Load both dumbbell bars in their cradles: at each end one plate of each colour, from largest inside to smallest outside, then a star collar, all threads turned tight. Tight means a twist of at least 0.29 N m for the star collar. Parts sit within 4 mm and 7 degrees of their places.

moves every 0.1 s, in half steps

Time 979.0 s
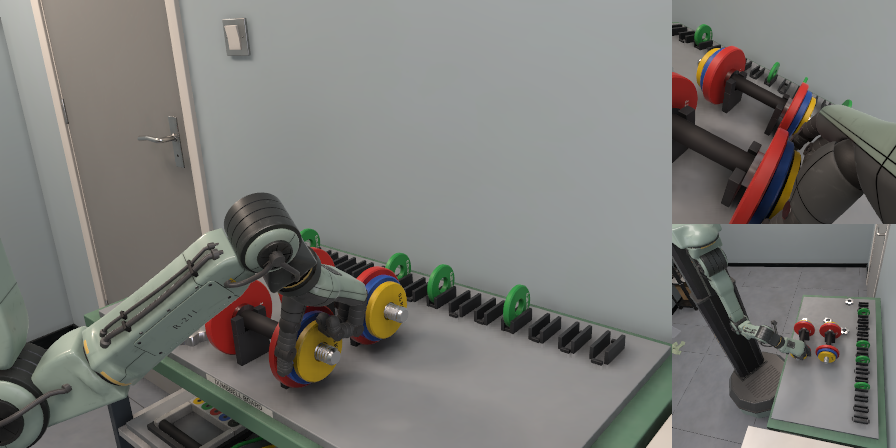C519 R484615455485598514569500572070t519495649i520617650m508552589r487548580e400599410

R515472488
R531456491496500496500
R547448501491500491500
R563464523484500483500
R572490543476500477500
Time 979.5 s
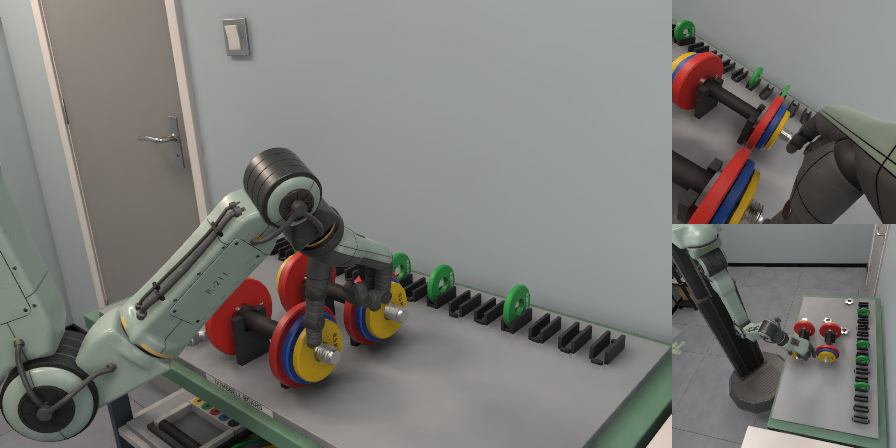C519 R497604456495600505569500572070t519496649i520617650m508553590r487548580e413597412

R577502552473500473500
R579502553473500473500
R579502553474500471500
R579504553474500471500
R579504551474500471500
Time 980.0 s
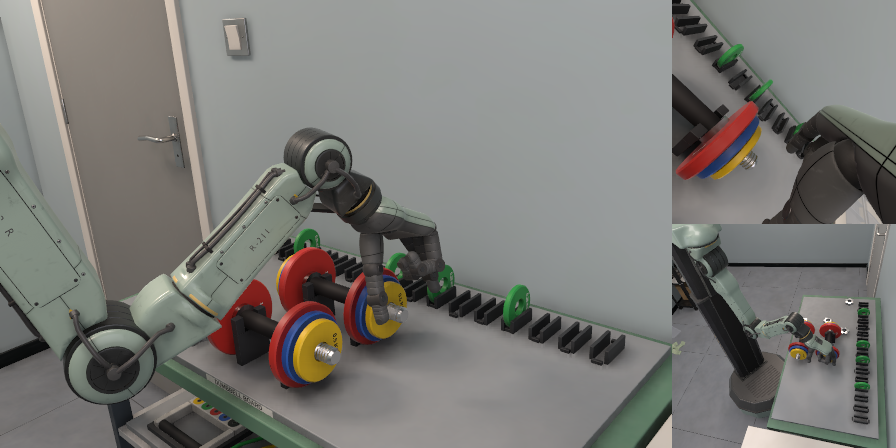C519 R520605470519596480570501572070t519496649i520617650m508553590r487548580e425594423

R579504553475500470500
R579506553475498470500
R579506551474498471500
R581506552474500471500
R579508551474500471500
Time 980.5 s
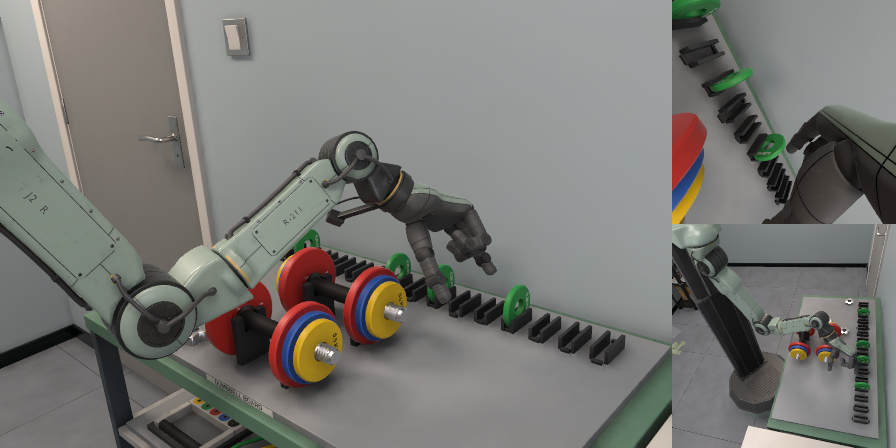C519 R541605482539583460570501571070t519496649i520617650m508553590r487548580e434587436

R578510550474498471500
R574514549476496472500
R564528541479498476500
R549546531485498481500
R530558520491498487500
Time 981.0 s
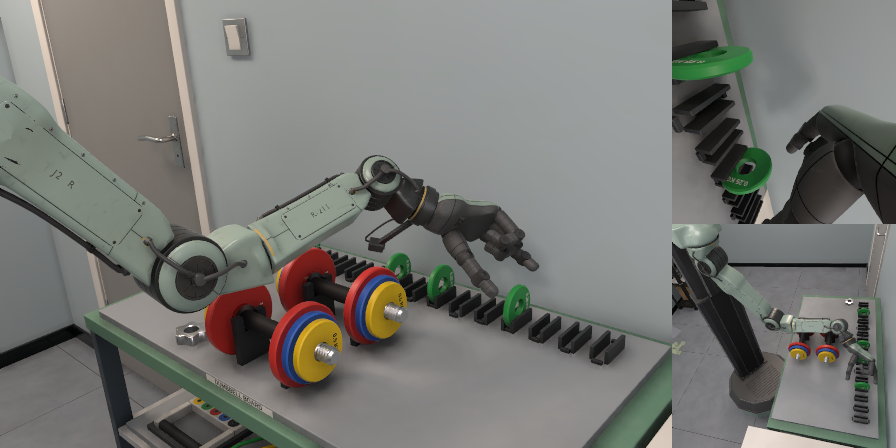C519 R560610493555562445570501571070t519496649i520617650m508553590r487548580e443579447

R513564509495498493500
R503560504
R500550500
R498528499
R499510497
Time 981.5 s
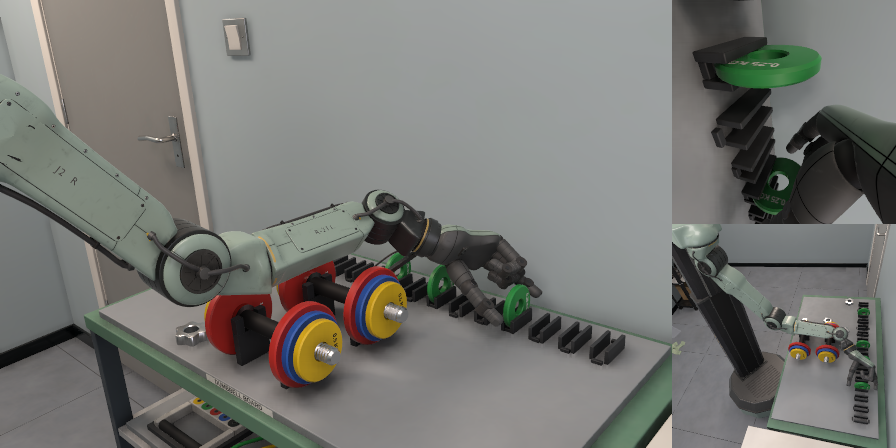C519 R562623494558559443570500572070t519496649i520617650m508553590r487548580e444577449

hold
R500500500
Rt501501500i500498500
Rt501505500i500494500
Rt500508500i500491500
Rt500510500i500490500
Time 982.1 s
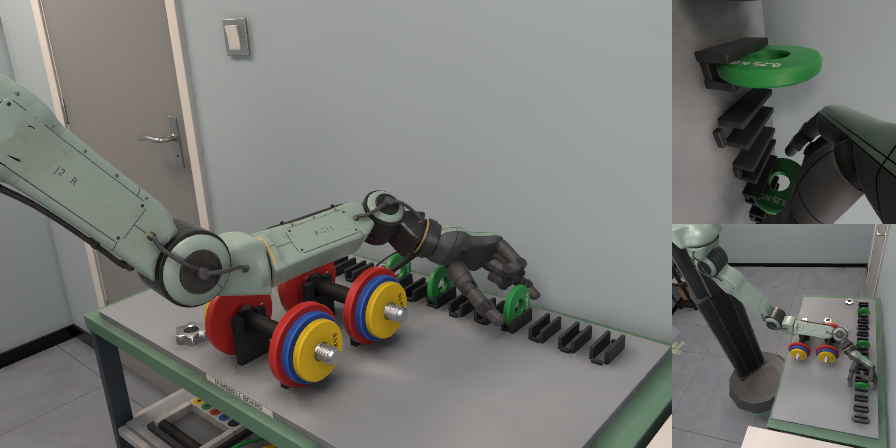C519 R562624494558559444570500572060t520502649i520609650m508553590r487548580e444577449

Rt500510500i500490500
Rt500511500i500489500
Rt500511500i500489500
Rt500510500i500489500
Rt500503500i500495500
Rt501519498i502480498m500500497r500501497
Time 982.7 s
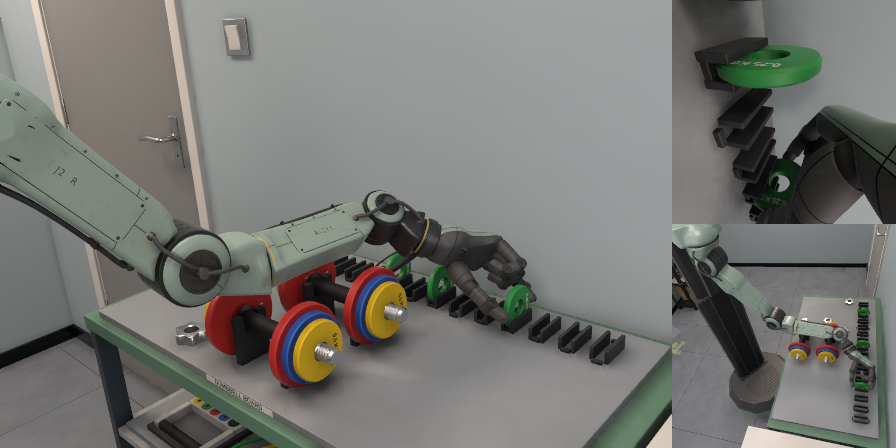C519 R562624494558559444570500572043t520513649i519597650m508553590r487548580e444577449

Rt502535494i504465493m500499496r500500496
Rt503542491i505459490
Rt503544489i506457488m500500496r500500497
Rm500500496r500500497
Ri507457488m500500496r500500497
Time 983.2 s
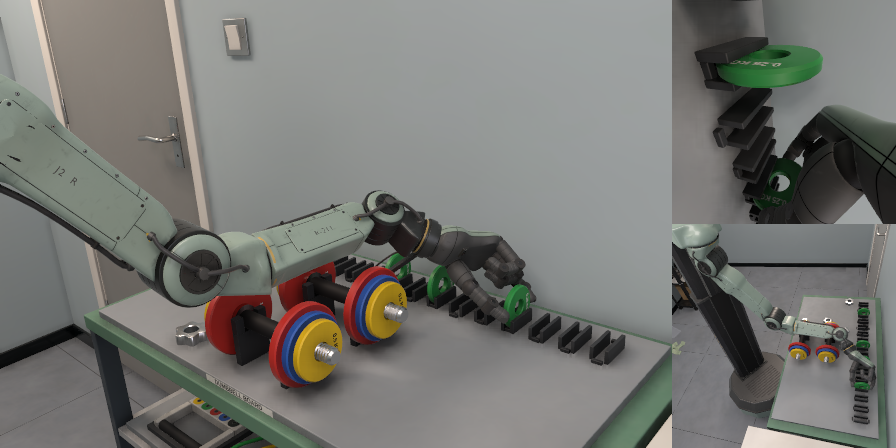C519 R562624494558559444570500572040t520515649i519596650m508552583r487549574e444577449

Rm500500496r500501497
Rm500500496r500501497
hold
Rm500501497r500501497
hold
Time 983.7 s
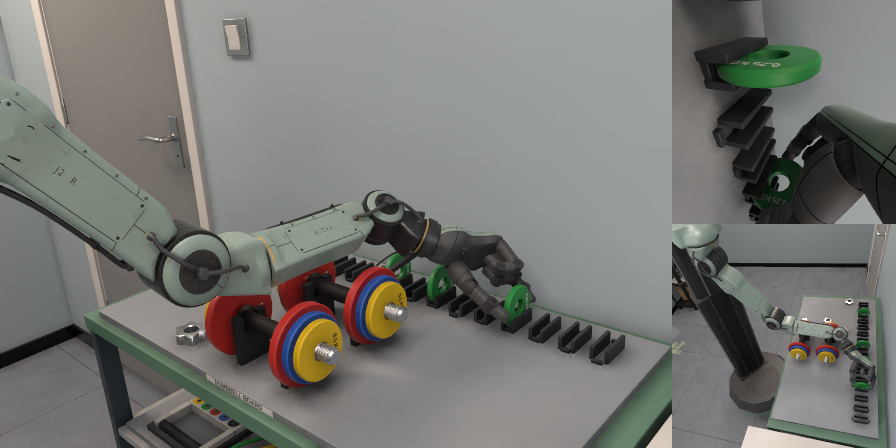C519 R562624494558559444570500572041t519515649i521596650m508553578r487550569e444577449

R500490500
R500474500m500501498r500502498
R500446500
R492424503
R472414511
